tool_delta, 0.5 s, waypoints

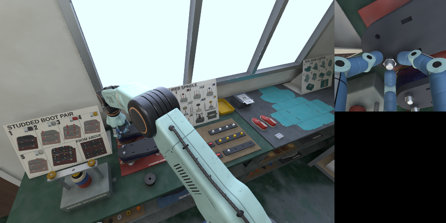R -257 618 493, -1 100 0, 83 0 -55, 24, tips 0 -20 146, 16 10 146, -18 10 146. Base. Camera 767, 0 68 73, 100 0 0

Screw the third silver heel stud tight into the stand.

R500500495500500442503t500499501i502501501m499501500 B500500500
